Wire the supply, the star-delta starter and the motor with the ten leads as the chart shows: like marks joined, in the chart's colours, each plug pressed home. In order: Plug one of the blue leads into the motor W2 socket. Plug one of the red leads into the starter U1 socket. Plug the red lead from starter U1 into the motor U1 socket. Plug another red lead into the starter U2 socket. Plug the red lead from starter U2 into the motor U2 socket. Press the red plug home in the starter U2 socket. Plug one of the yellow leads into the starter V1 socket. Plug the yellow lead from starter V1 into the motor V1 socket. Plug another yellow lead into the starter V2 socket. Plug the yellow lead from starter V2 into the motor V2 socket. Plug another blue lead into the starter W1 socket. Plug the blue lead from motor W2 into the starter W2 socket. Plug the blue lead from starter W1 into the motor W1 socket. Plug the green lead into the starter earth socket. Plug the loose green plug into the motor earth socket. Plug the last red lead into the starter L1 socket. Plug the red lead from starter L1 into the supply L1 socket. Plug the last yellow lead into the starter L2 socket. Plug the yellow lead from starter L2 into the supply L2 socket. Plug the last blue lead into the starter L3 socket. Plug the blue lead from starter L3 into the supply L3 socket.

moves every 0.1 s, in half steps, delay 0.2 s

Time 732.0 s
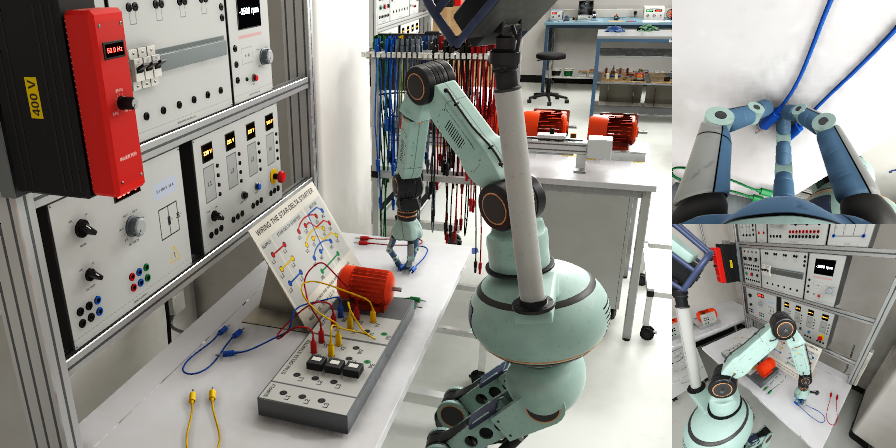C521 R547718726500600500595500469007t500478646i505501646m494502646e558576694

R500476500i485494491
R500472500
R500468500
R500470500
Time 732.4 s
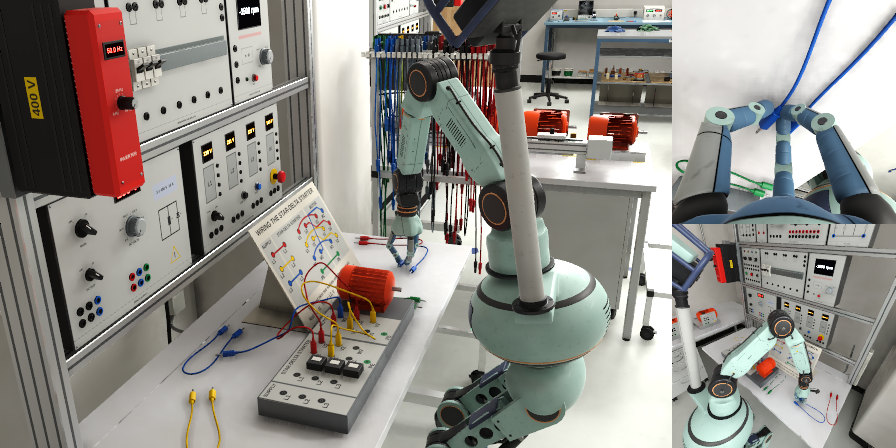C521 R547713726500600500595500469006t500478646i505501646m494502647e560572691

R500482500
hold
hold
hold
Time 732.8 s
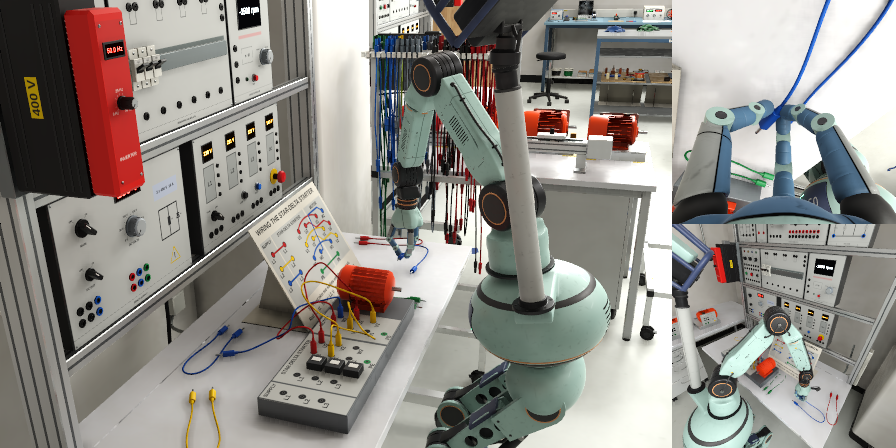C521 R547708726500600500595500469006t500478646i505501646m494502647e561569688

R503464497500494500500t500514494i480491486m521489485
R505426491500486500500t500516493i477489483m523488483
R501394482500482500500
R495374475500480500500t500516492m524487482
R490360470500478500500
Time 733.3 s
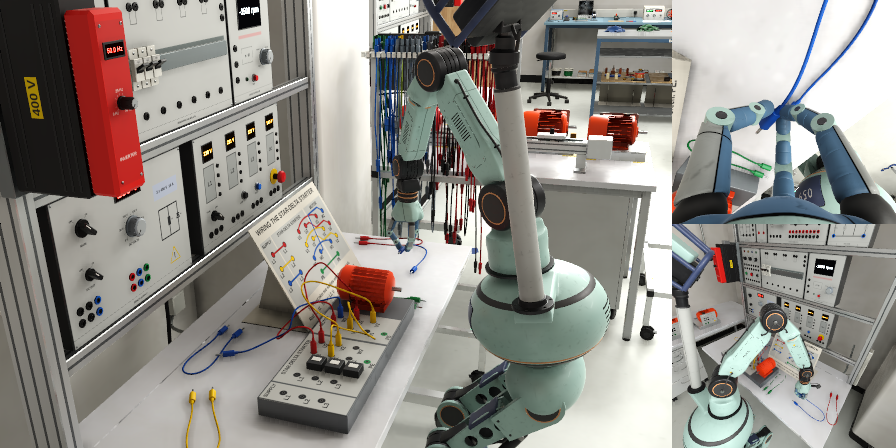C521 R547701725500600500597500474006t500478646i505500646m494502646e565564683

R489358466500478500500
R490354464500478500500
R492356464501476498500
R494354471500474500500
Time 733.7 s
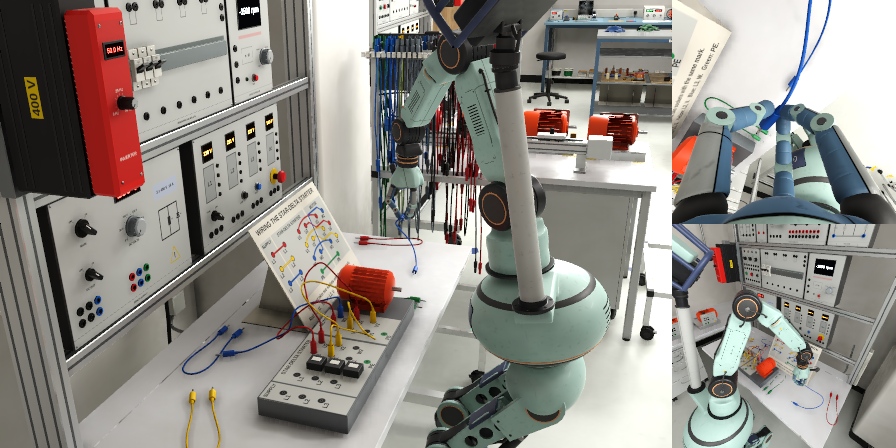C521 R546671719499600501599501490005t500479645i505500646m495502646e576551661

R500354479500474500500
R508356488502472501500
R512354495502470501500
R511352493501470498500
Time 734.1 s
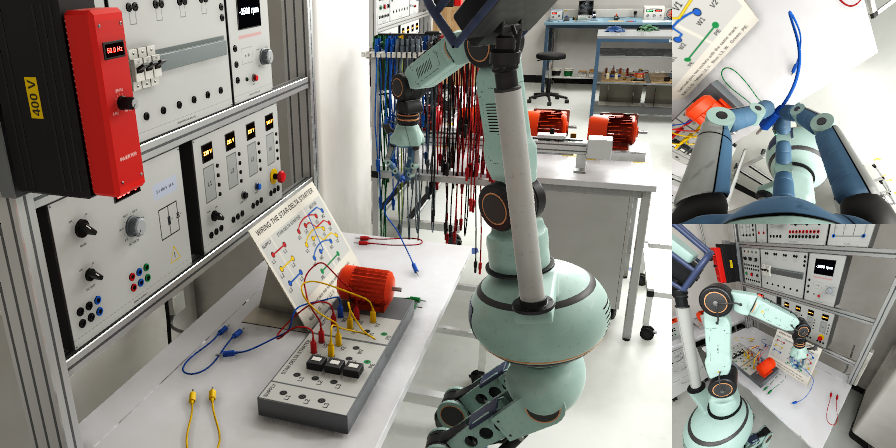C521 R545639712498600503600501509005t500479645i505500646m495502646e588545642

R506352487499470498500
R499354477499468498500
R491356468499468498500
R482362457499468498500
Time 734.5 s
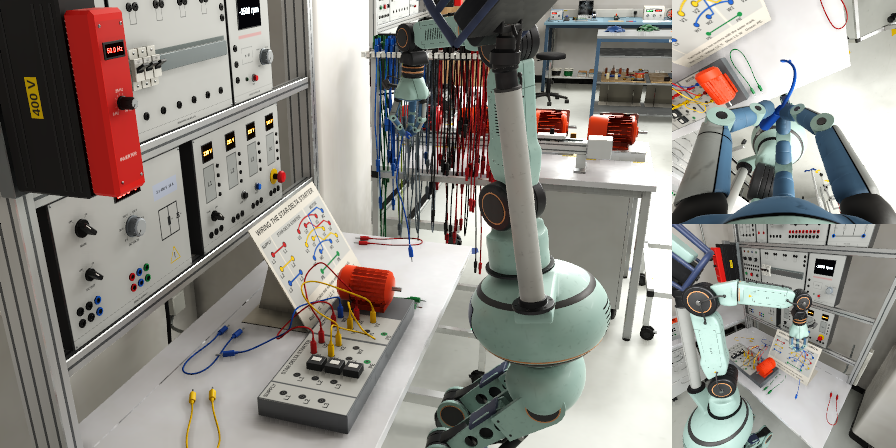C521 R547607710497600504595501531005t500479645i505500646m495502646e593545633

R476374449498468499500
R468400438498466499500
R461430428498466499500
R451462419498466499500
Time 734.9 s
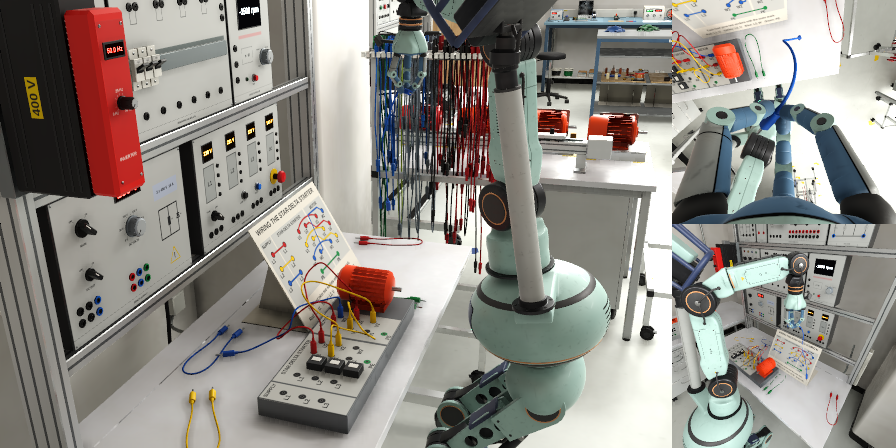C521 R544577701497600504585500553005t500479645i505500646m495502646e593545633

R444486408498464499500
R436496400498464501500
R431498394498466501500
R428498393496466501500
